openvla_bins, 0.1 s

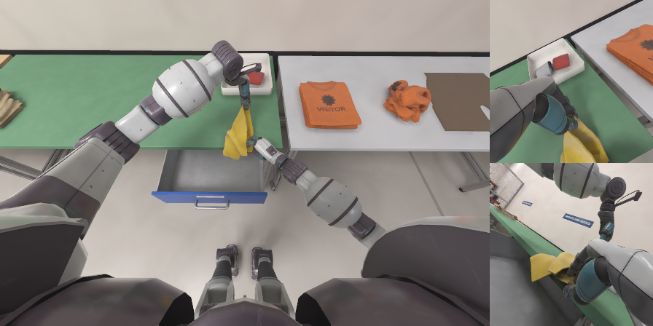R 37 -74 827, -43 -13 89, -47 -81 -34, 15, tips 22 39 152, 30 78 154, 6 71 154. L 7 -273 775, 17 67 73, -6 74 -67, 0, tips 22 -47 154, 30 -62 155, 6 -61 153. Base. Head 0 63. Camera 1514, 0 -45 -89

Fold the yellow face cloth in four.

128 128 128 128 128 128 27 128 130 128 128 127 129 128 128 128 128 128 128 128 128 128 1 128 128 128 128 128 128 128 128 128 128 128 128 128 128
